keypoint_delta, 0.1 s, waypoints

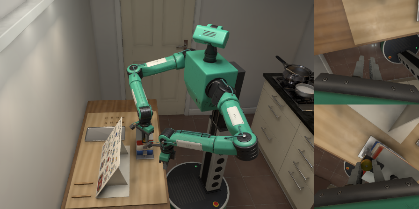R -54 1121 1215, -1 100 0, -73 0 68, 27. L 69 1066 947, 0 100 0, 31 0 95, 14. Base. Camera 1308, 1 57 82, 100 -2 0

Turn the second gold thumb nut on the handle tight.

R499501499468500514535500490 L500500500500500499500500499 B500500500
